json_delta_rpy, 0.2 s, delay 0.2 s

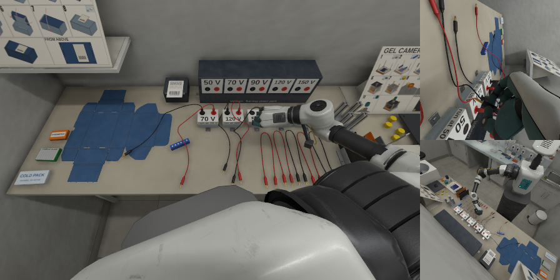R 386 -362 131, 68 -1 -74, 8 100 6, 0, tips 19 35 107, 19 54 109, 7 45 63, -10 43 56, -22 42 51. Base. Head -20 60. Camera 53 -29 714, 46 -17 -87, -34 -94 0

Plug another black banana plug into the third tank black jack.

{"arm": {"position": {"x": 23.8, "y": -10.0, "z": -4.6}, "rotation": {"roll": -0.3, "pitch": -5.2, "yaw": -3.6}}}
